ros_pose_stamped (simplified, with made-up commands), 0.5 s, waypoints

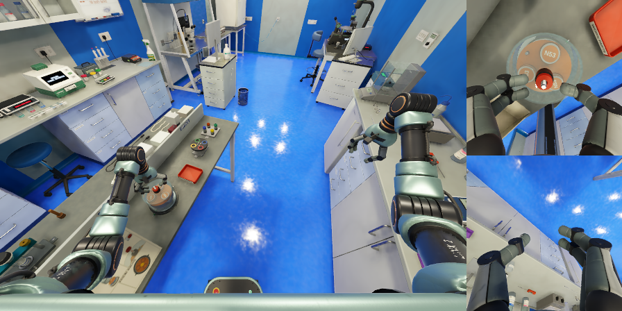R 565 -527 332, 8 -2 -100, 88 46 6, 45, tips 0 -31 146, 12 30 147, -12 31 147. L 519 378 143, 0 1 -100, 44 -90 -1, 44, tips 0 31 130, 12 -30 131, -12 -30 131. Base. Head 0 48. Camera 134 -1 808, 67 0 -75, 0 -100 0
right_pose: {position: {x: 0.5646, y: -0.5272, z: 0.3324}, orientation: {x: 0.518, y: 0.854, z: 0.013, w: 0.040}}
right_gripper: {position: 0.0449}
right_thumb: {thumb_x: 0.0000, thumb_y: -0.0314, thumb_z: 0.1456}
right_index: {index_x: 0.0115, index_y: 0.0302, index_z: 0.1466}
right_middle: {middle_x: -0.0115, middle_y: 0.0308, middle_z: 0.1469}
left_pose: {position: {x: 0.5191, y: 0.3782, z: 0.1433}, orientation: {x: -0.974, y: -0.227, z: 0.000, w: 0.003}}
left_gripper: {position: 0.0443}
left_thumb: {thumb_x: 0.0000, thumb_y: 0.0315, thumb_z: 0.1299}
left_index: {index_x: 0.0115, index_y: -0.0299, index_z: 0.1311}
left_middle: {middle_x: -0.0115, middle_y: -0.0299, middle_z: 0.1314}
base: {forward: 0.0000, left: 0.0000, turn_left: 0.000}
head: {pan: -0.001, tilt: 0.839}

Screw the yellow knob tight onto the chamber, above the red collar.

right_pose: {position: {x: 0.5642, y: -0.5270, z: 0.3327}, orientation: {x: 0.518, y: 0.854, z: 0.013, w: 0.040}}
right_gripper: {position: 0.0451}
right_thumb: {thumb_x: 0.0000, thumb_y: -0.0307, thumb_z: 0.1456}
right_middle: {middle_x: -0.0115, middle_y: 0.0304, middle_z: 0.1469}
left_pose: {position: {x: 0.5186, y: 0.3793, z: 0.1910}, orientation: {x: -0.974, y: -0.227, z: 0.000, w: -0.001}}
left_gripper: {position: 0.0486}
left_thumb: {thumb_x: 0.0000, thumb_y: 0.0337, thumb_z: 0.1302}
left_index: {index_x: 0.0115, index_y: -0.0322, index_z: 0.1314}
left_middle: {middle_x: -0.0115, middle_y: -0.0323, middle_z: 0.1317}
base: {forward: 0.0001, left: -0.0001, turn_left: 0.000}
head: {pan: 0.002, tilt: 0.839}
